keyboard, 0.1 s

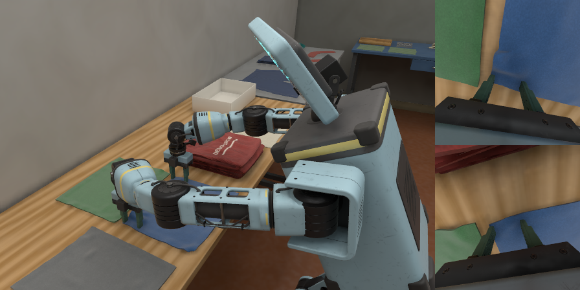R -155 796 1194, 0 100 0, 89 0 -46, 53. L -291 795 921, -1 100 1, 89 1 -45, 53. Base. Camera 813, 0 47 88, 100 0 0

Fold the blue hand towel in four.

L> a1 s1
